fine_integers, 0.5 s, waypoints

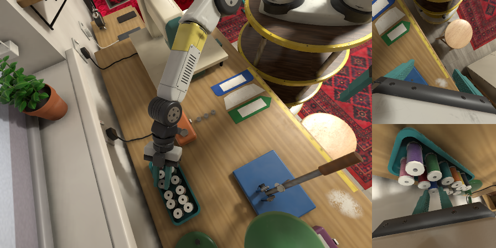R 948 -383 73, 70 6 -71, -9 100 0, 27. L 606 99 273, 0 0 -100, 0 100 0, 110. Camera 948 -224 686, -35 -22 -91, -32 94 -11
94769,-38302,7333,-1022,23548,411,2693,60588,9898,27251,0,-31395,-36,11000

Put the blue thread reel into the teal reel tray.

94748,-38352,6491,-1017,23534,398,2205,60608,9888,27238,-3,-31406,-19,11000
